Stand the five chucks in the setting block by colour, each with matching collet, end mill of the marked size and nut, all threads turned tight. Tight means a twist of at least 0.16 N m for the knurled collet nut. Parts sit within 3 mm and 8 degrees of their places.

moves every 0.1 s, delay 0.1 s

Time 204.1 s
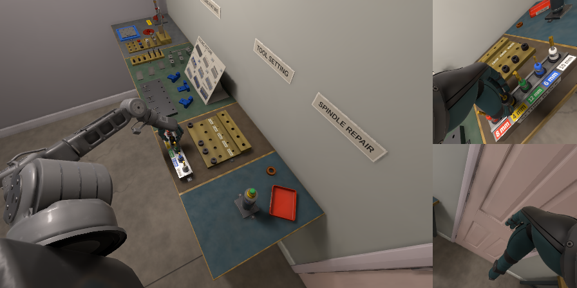C556 R589575165499600500589501546096t515488623i521606624m504606625r487607622e543592096 L450680378499600499404499471031t515476624i524431625m507430625r490460564e383615300 E563556

L502500500501447499500
L501500501501446500500e527537460
L500500500500445500500t500496500i500505500m500505500
L501500500500443500500
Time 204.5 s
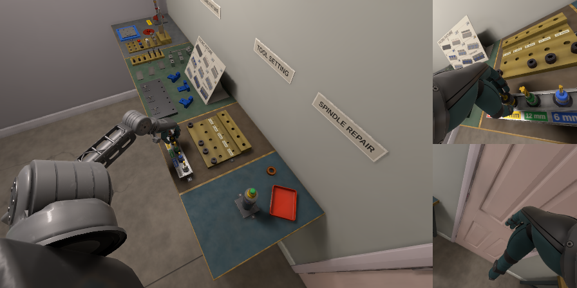C556 R589575165499600500589501546096t515488623i521606624m504606625r487607622e543592096 L450679378500600500457500410028t515475624i523432625m507432625r490460566e393632279 E563556

L500500500501454500500t500496500i500505500m500505500
L501500500501475500500t500496500i500505500m500505500
Lt500501500i500505500m499500500
L500500500499499501500t502488497i499506498m499506497r500500499
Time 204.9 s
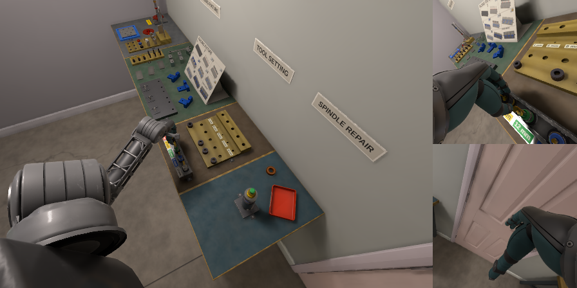C556 R588575165499600500589501546096t515488623i521606624m504606625r487607622e543592096 L450679378501600501498501400022t514473625i524437626m507436626r490460566e406641274 E563556

Lt503474491i498511496m499512495r500500497
Lt504468488i498514495m500514494
L499500500500504500500t503476491i498511496m500511495r500500497
L499500500500523500500t502476492i498512496m500513495r500500497
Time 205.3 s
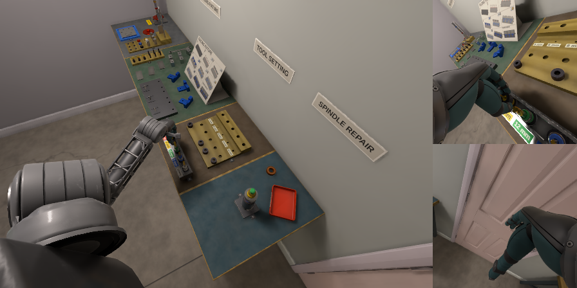C556 R589575165499600500589501546096t515488623i521606624m504606625r487607622e543592096 L451679378500600500498500400018t515470624i524438625m506437625r490460563e406641274 E563556

L499501501500543500500
L499500501500554500500t502474490i498513495m499514494r500500497
L500500500500555500500t503469487i497515494m499516493r500500497e453451538
L500500500500554500500t503465484i497517493m499517492e469457541
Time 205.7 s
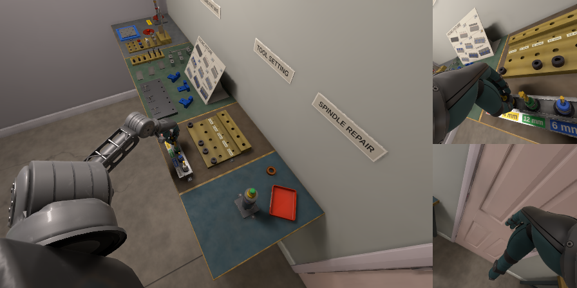C556 R589575165499600500589501546096t515488623i521606624m504606625r487607622e543592096 L450679378499600500436499423018t516470624i524438625m506437625r490460559e387625284 E563556

L499500500499554499500t503466485i497516494r500499498
L499500501499555499500e498479544
L500500501499556499500
L500500500500557500500r500499499
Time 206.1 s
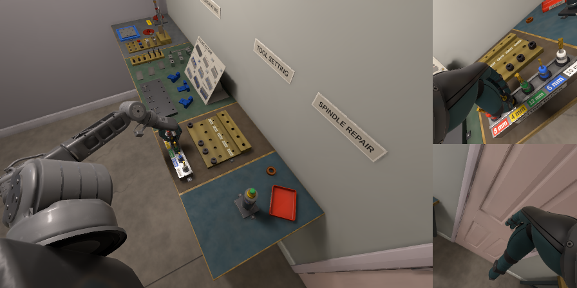C556 R589575165499600500589501546096t515488623i521606624m504606625r487607622e543592096 L450679378499600500401499487017t516470624i524438625m507437625r490459557e384615301 E563556

L500500500500558500500t502469487i498515494m499516493
L500500500500549500500t501485496i499507498m499507498
L500500501499537500500t500501500i500499500m500499500r500501501
L500500500499515500500t500503500i499497500m500498500
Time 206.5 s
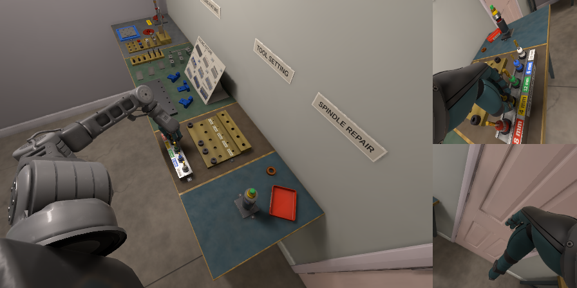C556 R589575165499600500589501546096t515488623i521606624m504606625r487607622e543592096 L450679378500600500414500551019t517471624i524438625m506437625r490458557e391611318 E563556

L500500500499493500500t499504500i499496500m501495500
L499501499500470500500t499504500i500495500m500494500r500500503e486507475
L500501500500454500500t499503500r500501505
L500500500500445500500t499501500m500499500r500501506
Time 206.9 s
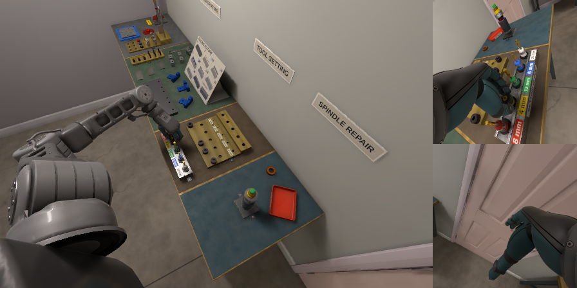C556 R589575165499600500589501546096t515488623i521606624m504606625r487607622e543592096 L450679378499600500402499522029t516476624i524432625m506431625r490459560e387613310 E563556

L501500499500443500500i500499500r500500505
L501499500501444500500r500500504e493519450
L500499500501446500500e504526452
L501500499501447499500
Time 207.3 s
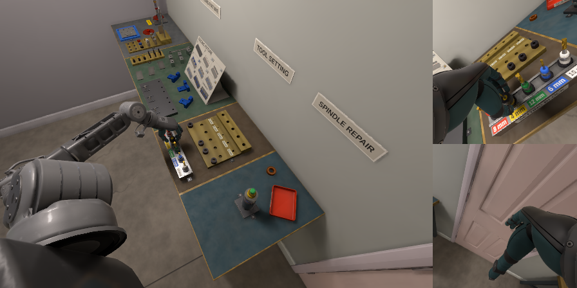C556 R589575165499600500589501546096t515488623i521606624m504606625r487607622e543592096 L450679378499600500411499455030t515476624i524431625m507431625r490460565e383617296 E563556

L501500500500446500500e526536459
L501500500500445500500t500495500i500505500m500505500
L501500500500444500500
L500501500501453500500i500505500m500505500
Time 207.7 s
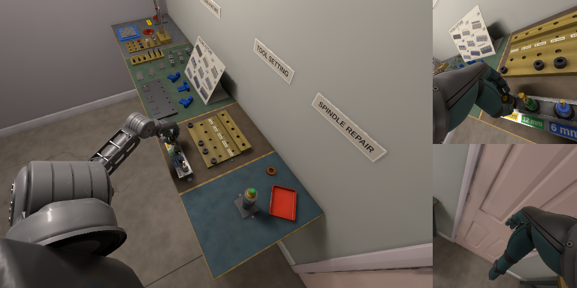C556 R589575165499600500589501546096t515488623i521606624m504606625r487607622e543592096 L450679378500600500465500406025t515473624i524433625m507434625r490460566e393631279 E563556

L500500500501473501500i500505500m499500500
L500501500500490501500t500501500i500505500
Lt500499500i500501500m500501500
Lt501486497i499506498m500507498r500500499
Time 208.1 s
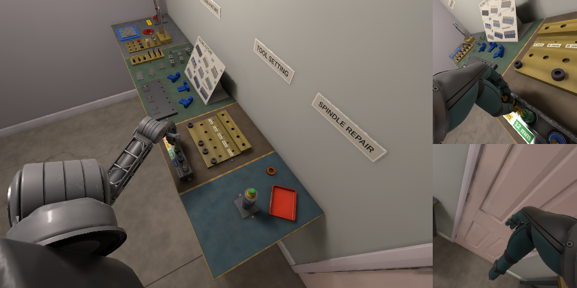C556 R589575165499600500589501546096t515488623i521606624m504606625r487607622e543592096 L450679378500600501498501400022t515473625i524438626m506435625r490460566e407641274 E563556

Lt503475491i498510496m500512495r500500497
Lt503477492
Lt503475491i497512496m499512495r500500497
Lt503476491r500500497
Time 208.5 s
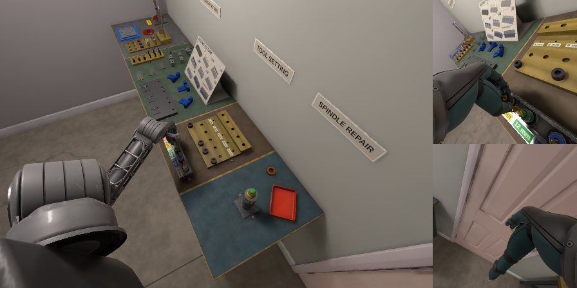C556 R589575165499600500589501546096t515488623i521606624m504606625r487607622e543592096 L450680378500600500498500400018t515470624i524438625m506437625r490460563e407641274 E563556

Lr500500497
L499501500i498513495r500500497
hold
Lt502477491r500499497
L499500500500503500500t503471488i498515494m500513494
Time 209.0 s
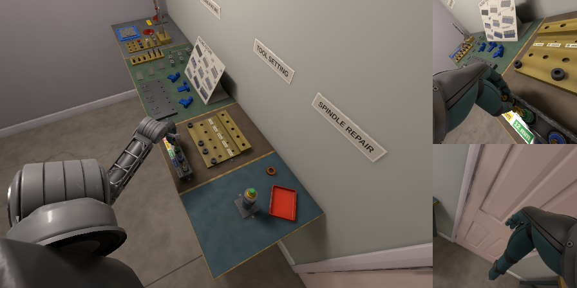C556 R589575165499600500589501546096t515488623i521606624m504606625r487607622e543592096 L450680378500600500498500400017t515470624i524438625m505437625r490460559e407641274 E563556

L499500500499520500500t503468486i498517494m500515493
L499500500499541501500t503469487r499499499
L499500500500553500500t502475490i497513495m500512495
L500500499500556499500t502470488i496516494m500514494r500499499e451451537
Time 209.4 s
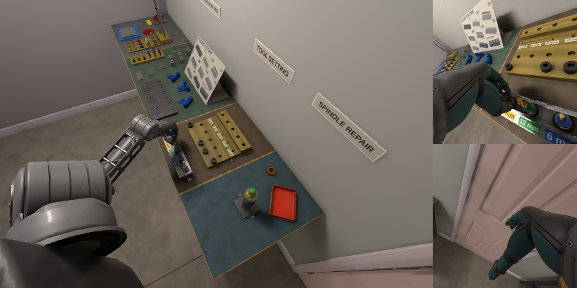C556 R589575165499600500589501546096t515488623i521606624m504606625r487607622e543592096 L450680378499600500454499411017t517469624i525438625m505438625r490458557e392631280 E563556

L500500499499555499500t502467485i496518493m500515493r500499499
L500500499499554500500t499468485r500499499e482467542
L500500499500545499500i497520492
L501500498500533499500t495469486
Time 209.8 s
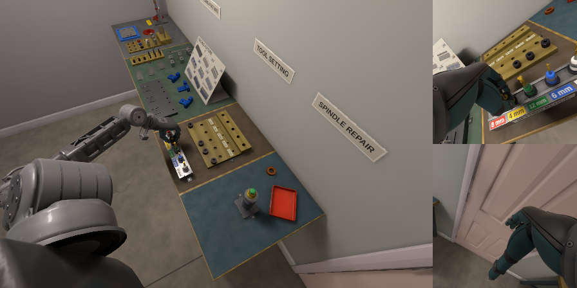C556 R589575165499600500589501546096t515488623i521606624m504606625r487607622e543592096 L449680378499600500408500462016t522468623i523436626m505439624r490457556e383617295 E563556

L501500498499524499500
L501500498499521500500t492469486i498522491
L500500499500494500500
Lt488469486m501512494
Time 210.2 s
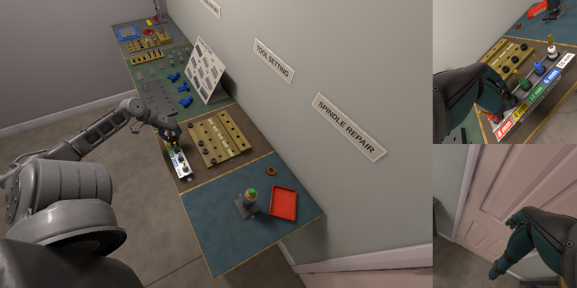C556 R589575165499600500589501546096t515488623i521606624m504606625r487607622e543592096 L450680379500600501402500480015t524468623i522435625m505440624r490457556e384616299 E563556

hold
Lt489469486i498522492
hold
Lt488469485
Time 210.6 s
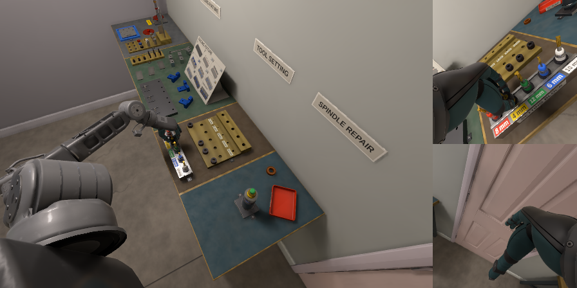C556 R589575165499600500589501546096t515488623i521606624m504606625r487607622e543592096 L449679379500600501404500471016t522468624i523435625m505439625r490457556e383616297 E563556

L500500499500499500500t493482494i499512497m501507497
L500500500500494500500t499498500i499501500m500501500
L500500500500492500500t500502500i499498500m500498500
L500500500500492500500t500503500i499496500m500496500
L500496500500495500500t498509500i500491500m500490500r500501502
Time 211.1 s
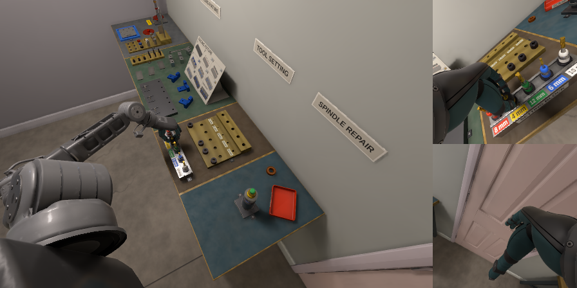C556 R589575165499600500589501546096t515488623i521606624m504606625r487607622e543592096 L449679379500600501406500465019t522470624i523434626m505438625r490457556e383617295 E563556

L500488500t495510500i501492499m501489500r500501505
L501477500t495507500i501497499m501493500r500503506e498497499
L502467499t496502500r500502506e501503497
L511465494t497500500m501500500r500501505e502504498
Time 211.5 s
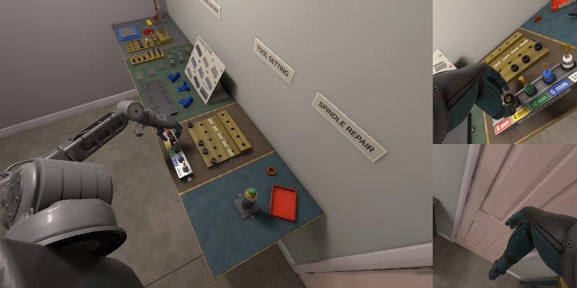C556 R589575165499600500589501546096t515488623i521606624m504606625r487607622e543592096 L449675378500600501408500461038t518479624i523426625m505427625r490459560e382616294 E563556

L526473487499501500500r500500504
L540485480499503500500
L546499477500504500500
L546510476500504500500
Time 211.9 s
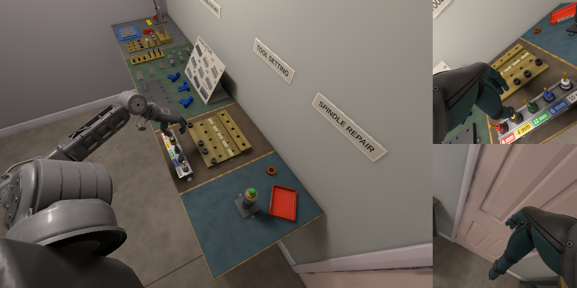C556 R589575165499600500589501546096t515488623i521606624m504606625r487607622e543592096 L461664373500600501407500463037t515479624i523427625m506427625r490460565e384618296 E563556

L545518478499503500500
L544523479499503500500
L543526479500504500500
L541525479500504500500
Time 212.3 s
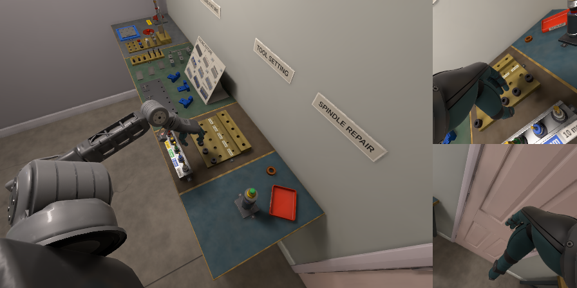C556 R589575165499600500589501546096t515488623i521606624m504606625r487607622e543592096 L479671364499600500405499467037t515479624i523427625m506427625r490460566e389622300 E563556

L538523481500503500500
L532519484500502499500
L524515488
L515509492500501500500
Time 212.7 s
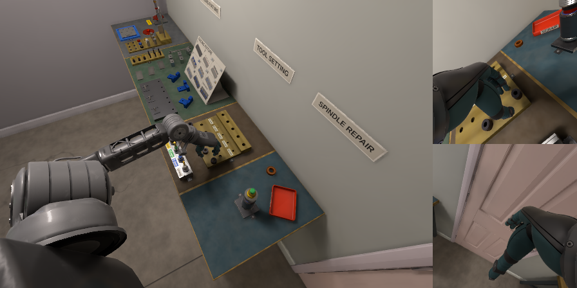C556 R589575165499600500589501546096t515488623i521606624m504606625r487607622e543592096 L494680357500600500404500471037t515479624i523427625m506427625r490460566e396627303 E563556

L507504496
L502501499
hold
hold
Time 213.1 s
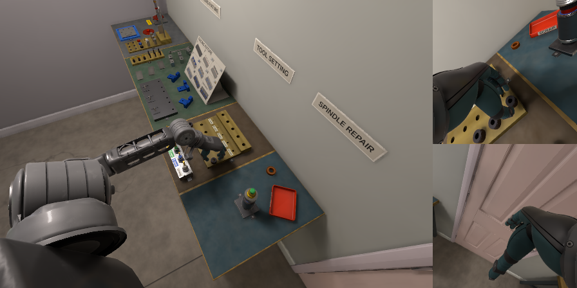C556 R589575165499600500589501546096t515488623i521606624m504606625r487607622e543592096 L496682355499600500404499472037t515479624i523427625m506427625r490460566e397628303 E563556

hold
hold
hold
L500499500
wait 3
L500506501
L501512501
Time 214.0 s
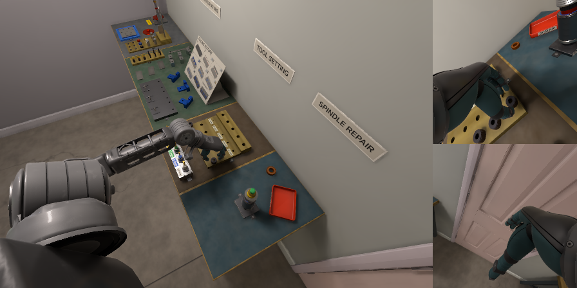C556 R589575165499600500589501546096t515488623i521606624m504606625r487607622e543592096 L496682355499600500404499472037t515479624i523427625m506427625r490460566e397628303 E563556

L501515500
L500513500t500496500i500504500m500504500
L500508500
L500505500t500496500m500504500
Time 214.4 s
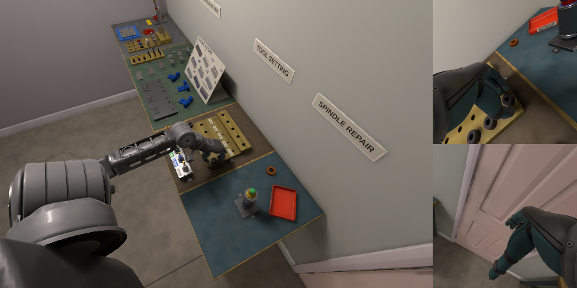C556 R589575165499600500589501546096t515488623i521606624m504606625r487607622e543592096 L497687356499600500404499472034t515478624i523429625m506429625r490460566e398629303 E563556

Lt500496500i500503500m500504500
Li500503500m500504500
Lt500497500i500503500m500504500
Lt500496500i500503500m500504500
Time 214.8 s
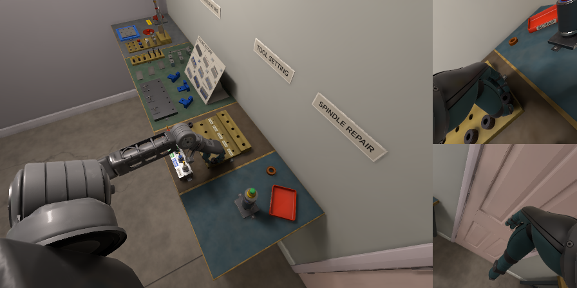C556 R589575165499600500589501546096t515488623i521606624m504606625r487607622e543592096 L497688356499600500404499472025t515473624i523433625m506434625r490460566e398629303 E563556

Li500503500m500504500
Lt500501500i500503500m500499500
Lt500499500i500499500m500501500
Lt500493499i500501500m500503499
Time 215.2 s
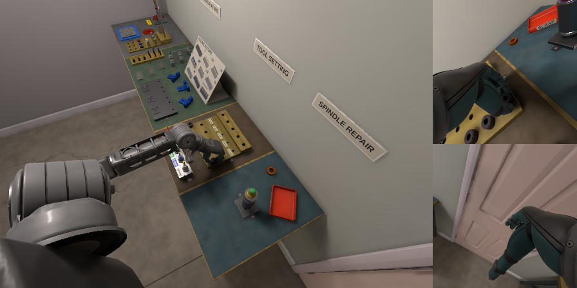C556 R589575165499600500589501546096t515488623i521606624m504606625r487607622e543592096 L497688356499600500404499472022t515473625i524435625m506436625r490460566e398629303 E563556

Lt501487497i499503499m500506498r500500497
Lt500489497
Lt500490497i499505499m500506498
Li500506499r500500497
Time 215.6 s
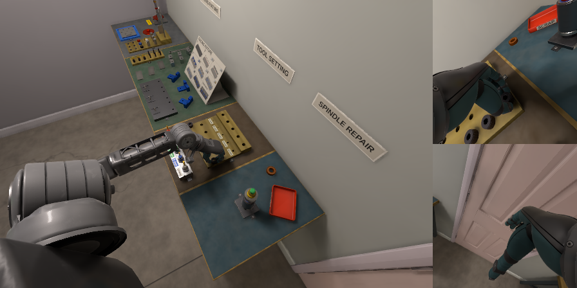C556 R589575165499600500589501546096t515488623i521606624m504606625r487607622e543592096 L497688356499600500404499472020t516470624i523435625m507436625r490460563e398629303 E563556

Lm499507498
Lr500500497
L500499500
L499492500t500489498i499504499m500505498r500499497
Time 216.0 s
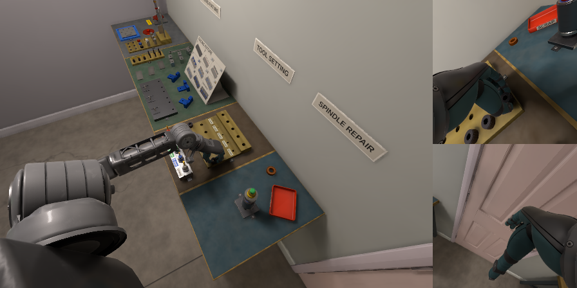C556 R589575165499600500589501546096t515488623i521606624m504606625r487607622e543592096 L497688356499600500404499472019t516471624i524436625m506437625r490460560e398629303 E563556

L497485499
L491476497
L484471494t500489497r500499498
L475467491
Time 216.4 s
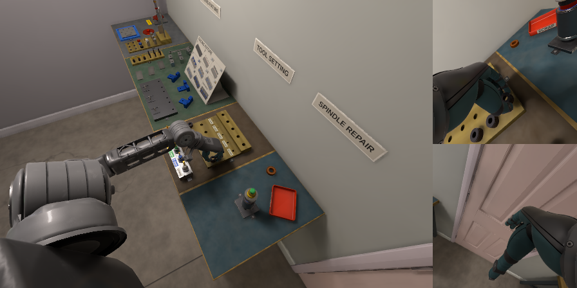C556 R589575165499600500589501546096t515488623i521606624m504606625r487607622e543592096 L494681355499600500404500472019t516471625i524436625m506437626r490459557e394626302 E563556

L468466488m500506497r500499499
L464466486t500488496i499505498m500507497r500498499
L464469486t500486496i499506498m500508497
L464480487r500499500e482489465
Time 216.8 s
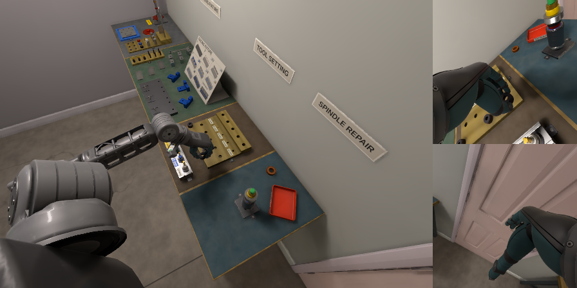C556 R589575165499600500589501546096t515488623i521606624m504606625r487607622e543592096 L482667350500600500404500472019t516470624i524436625m506437625r490457556e383619293 E563556

L466492488e492502457
L472501489e501511458
L480504492e506512467
L489503497e505508482
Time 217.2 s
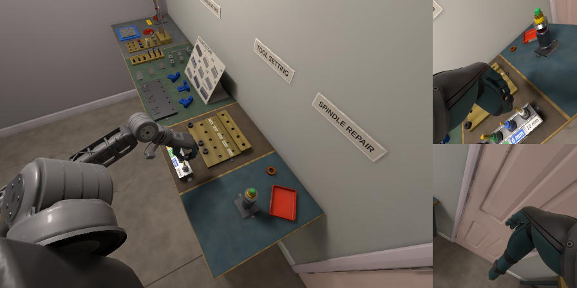C556 R589575165499600500589501546096t515488623i521606624m504606625r487607622e543592096 L470664345500600500404500472019t515470624i524436625m506437625r490457556e382620280 E563556

hold
L500500500
hold
hold
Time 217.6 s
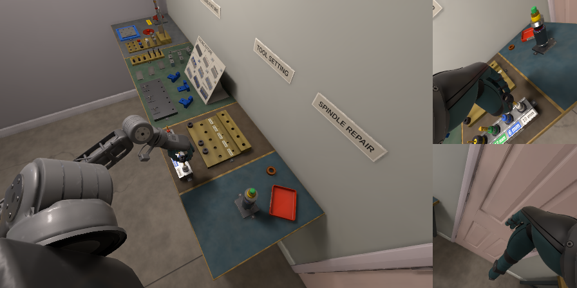C556 R589575165499600500589501546096t515488623i521606624m504606625r487607622e543592096 L467664344500600500404500472019t515470624i524436625m506437625r490457556e383622275 E563556

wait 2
L500501500
L500502500
L500504500
L500506500
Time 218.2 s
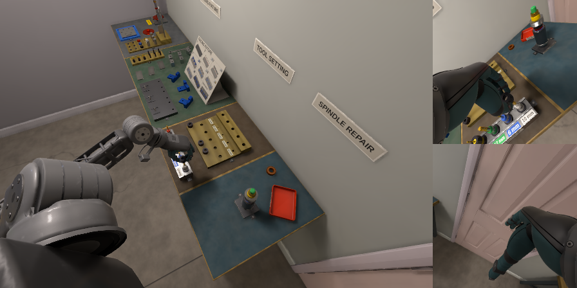C556 R589575165499600500589501546096t515488623i521606624m504606625r487607622e543592096 L467665344499600500404499472019t515470624i524436625m506437625r490457556e383622275 E563556

L500507500
L500506500
L500506500
L500506500
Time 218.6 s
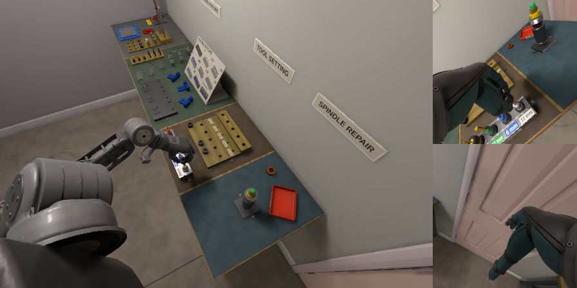C556 R589575165499600500589501546096t515488623i521606624m504606625r487607622e543592096 L467668344499600500404500472019t515470624i524436625m506437625r490457556e383622274 E563556

L500506500
L500506500
L500506500
L500506500
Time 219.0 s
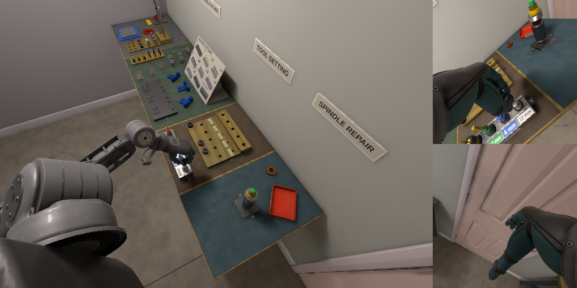C556 R589575165499600500589501546096t515488623i521606624m504606625r487607622e543592096 L467670344499600500404499472019t515470624i524436625m506437625r490457556e384623274 E563556

L500506500
L500506500
L500506500
L500506500
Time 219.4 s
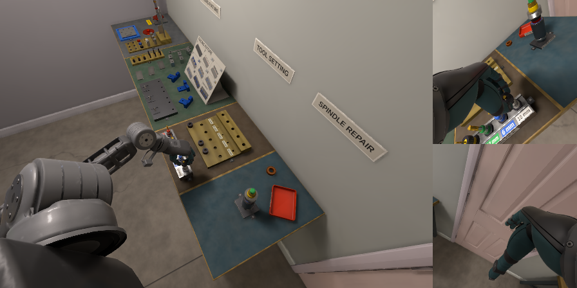C556 R589575165499600500589501546096t515488623i521606624m504606625r487607622e543592096 L468673344500600500404500472019t515470624i524436625m506437625r490457556e384623274 E563556

L500506500
L500506500
L500506500
L500506500
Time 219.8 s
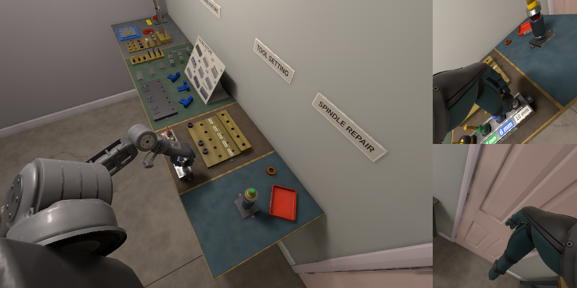C556 R589575165499600500589501546096t515488623i521606624m504606625r487607622e543592096 L467675344499600500404499472019t515470624i524436625m506437625r490457556e385623273 E563556

L500506500
L500506500
L500506500
L500506500
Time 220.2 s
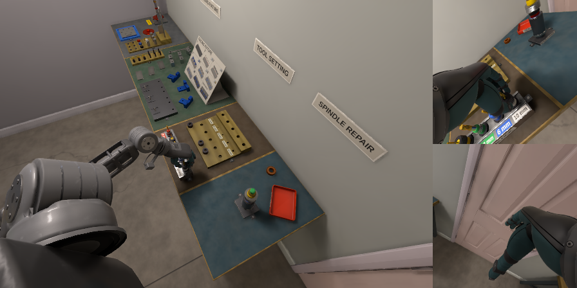C556 R589575165499600500589501546096t515488623i521606624m504606625r487607622e543592096 L467678344499600500404499472019t515470624i524436625m506437625r490457556e385624273 E563556

L500504500
L500499500
hold
hold
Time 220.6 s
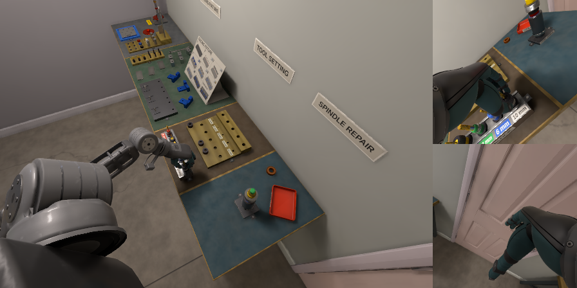C556 R589575165499600500589501546096t515488623i521606624m504606625r487607622e543592096 L467678344499600500404499472019t515470624i524436625m506437625r490457556e385624273 E563556

hold
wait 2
L500500501500506500500t500484495i499507498
L500501501500522500500t500483495m500508497
L500501501500538500500
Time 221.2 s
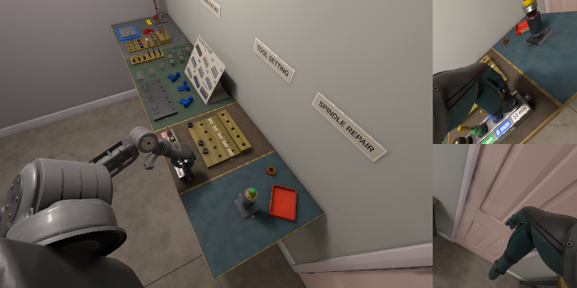C556 R589575165499600500589501546096t515488623i521606624m504606625r487607622e543592096 L467678344499600500401500483018t515470624i524437625m506438625r490457556e384622277 E563556

L500501500499546500500
L500501500499548500500
L500500500500548500500
L500500500500547500500
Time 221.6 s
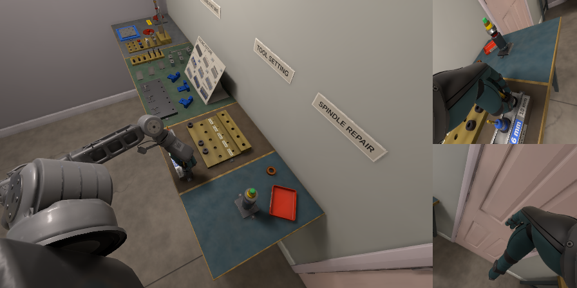C556 R589575165499600500589501546096t515488623i521606624m504606625r487607622e543592096 L467678344500600500411500546018t516470624i524436625m506437625r490457556e384616299 E563556

L500501500500547500500
L500501500499547500500
L500501500499548500500
L500501500500548500500
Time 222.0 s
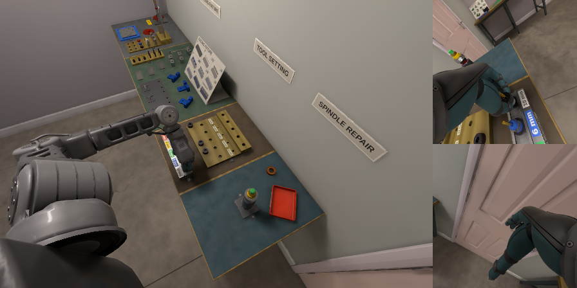C556 R589575165499600500589501546096t515488623i521606624m504606625r487607622e543592096 L467678344500600500458500591018t516470624i524436625m506437625r490457556e391611318 E563556

L499501500500547500500
L499501500500546500500
L499501500500541501500
L499501500500532501500
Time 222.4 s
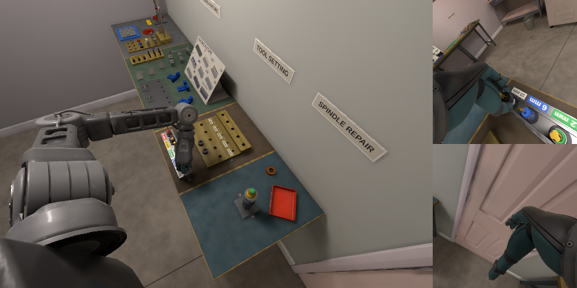C556 R589575165499600500589501546096t515488623i521606624m504606625r487607622e543592096 L467679344500600500520500598018t515470624i524437625m506437625r490457556e400604332 E563556

L499501500500519500500
L499501500500508500500
hold
hold
